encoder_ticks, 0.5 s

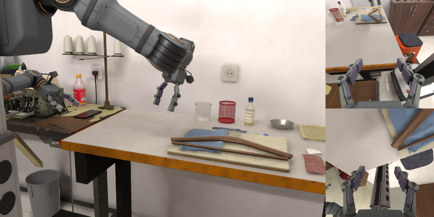R joints 1 59 95 77 -105 -133, 377 -407 154, -22 29 -93, -65 -75 -8, 80. L joints 13 2 78 63 -102 85, 451 29 107, -19 -86 -47, -98 21 0, 90. Torso joints 777. Camera -687 -624 408, 95 20 -24, 21 -98 1
2058,2715,3129,2925,856,538,80,2202,2065,2934,2767,891,3019,90,777

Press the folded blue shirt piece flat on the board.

2109,2673,3136,2892,815,556,80,2201,2065,2935,2767,890,3019,90,777
